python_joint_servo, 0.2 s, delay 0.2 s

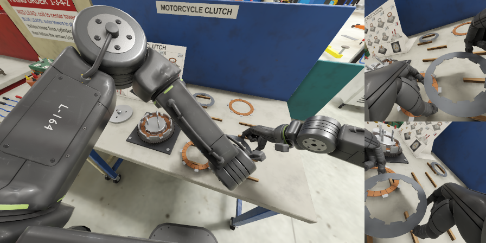R joints 104 78 -117 131 74 -39 38, 421 -202 78, -11 23 -97, 90 43 0, 28, tips 11 11 104, 12 67 105, 5 37 62, -8 34 56, -18 33 50. L joints 115 -8 -116 121 68 -81 163, 368 -90 78, 11 -24 -97, -90 -43 0, 27, tips 10 -12 105, 12 -67 106, 5 -37 62, -8 -34 56, -18 -33 50. Torso joints 690. Base. Camera 131 6 508, 66 7 -75, 10 -99 0
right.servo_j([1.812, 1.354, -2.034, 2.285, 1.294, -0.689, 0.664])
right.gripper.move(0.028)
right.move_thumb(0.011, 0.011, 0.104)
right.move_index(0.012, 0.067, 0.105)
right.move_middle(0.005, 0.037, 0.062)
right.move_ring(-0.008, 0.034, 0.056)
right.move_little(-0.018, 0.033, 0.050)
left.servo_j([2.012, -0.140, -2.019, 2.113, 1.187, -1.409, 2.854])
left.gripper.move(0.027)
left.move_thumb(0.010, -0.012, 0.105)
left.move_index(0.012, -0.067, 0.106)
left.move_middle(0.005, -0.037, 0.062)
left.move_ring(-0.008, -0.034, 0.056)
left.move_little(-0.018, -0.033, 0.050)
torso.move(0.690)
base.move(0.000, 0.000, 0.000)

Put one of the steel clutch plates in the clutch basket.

right.servo_j([1.847, 1.029, -1.957, 2.191, 1.326, -0.715, 0.854])
right.gripper.move(0.013)
right.move_thumb(0.016, 0.014, 0.105)
right.move_index(0.013, 0.065, 0.106)
right.move_middle(0.006, 0.037, 0.062)
right.move_ring(-0.008, 0.033, 0.056)
right.move_little(-0.018, 0.032, 0.050)
left.servo_j([2.192, 0.102, -2.108, 2.290, 1.219, -1.298, 2.822])
left.gripper.move(0.019)
left.move_thumb(0.013, -0.018, 0.104)
left.move_index(0.013, -0.061, 0.105)
left.move_middle(0.005, -0.037, 0.059)
left.move_ring(-0.008, -0.034, 0.052)
left.move_little(-0.018, -0.033, 0.047)
